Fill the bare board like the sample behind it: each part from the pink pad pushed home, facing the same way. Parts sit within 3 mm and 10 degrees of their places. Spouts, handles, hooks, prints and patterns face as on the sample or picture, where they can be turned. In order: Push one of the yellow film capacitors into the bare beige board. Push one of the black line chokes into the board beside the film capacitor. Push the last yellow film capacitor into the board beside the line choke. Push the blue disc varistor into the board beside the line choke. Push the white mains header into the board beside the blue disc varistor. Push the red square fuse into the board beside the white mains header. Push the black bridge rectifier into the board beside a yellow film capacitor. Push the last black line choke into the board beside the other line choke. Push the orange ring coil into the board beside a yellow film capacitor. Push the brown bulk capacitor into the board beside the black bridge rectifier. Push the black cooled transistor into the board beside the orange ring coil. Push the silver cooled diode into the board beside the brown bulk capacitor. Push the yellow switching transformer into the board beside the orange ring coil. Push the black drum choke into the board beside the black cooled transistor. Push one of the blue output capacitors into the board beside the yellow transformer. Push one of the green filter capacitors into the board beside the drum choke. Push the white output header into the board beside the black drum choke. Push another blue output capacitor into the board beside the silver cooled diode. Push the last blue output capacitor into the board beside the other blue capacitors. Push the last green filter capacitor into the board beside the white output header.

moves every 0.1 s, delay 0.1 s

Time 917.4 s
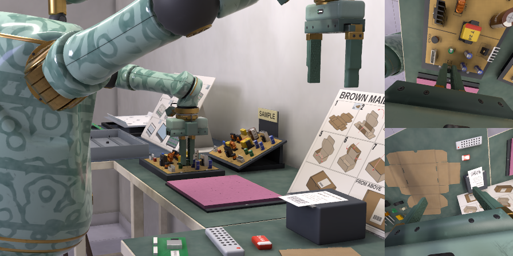C508 R553515484499600499472500596110e494483449 L492582649501600499593500537010e432519688

hold
hold
hold
L499501499
L499503500499501500500
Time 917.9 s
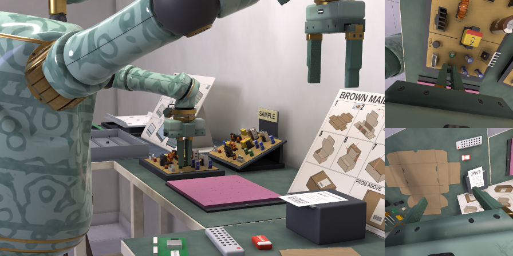C508 R553515484499600499472500596110e494483449 L491583650501600499593499537010e429519689

L499504500
L500504500
L500505500
L500507500
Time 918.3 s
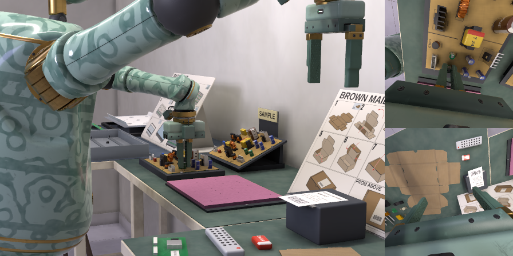C508 R553515484499600499472500596110e494483449 L491585650501600499593500537010e429520689

L500508500
L499509500
L499508500
hold
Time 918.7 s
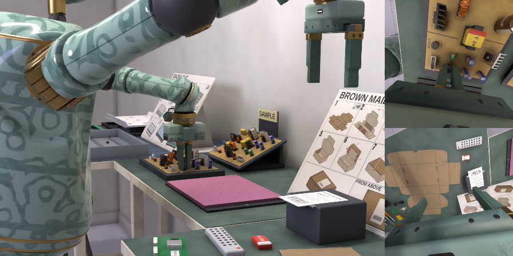C508 R553515483499600499472500596110e494483449 L491586650502600499593499537010e429520688

hold
L499509500
L499511500
L499507500
L499502500
L499501500
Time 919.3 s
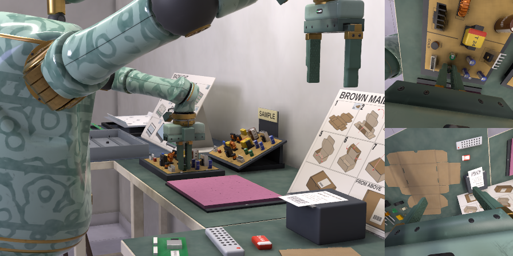C508 R553515483499600499472500596110e494483449 L491586650502600499593499537010e429521688

L499500500500500500510
L499500500500500500506
hold
hold
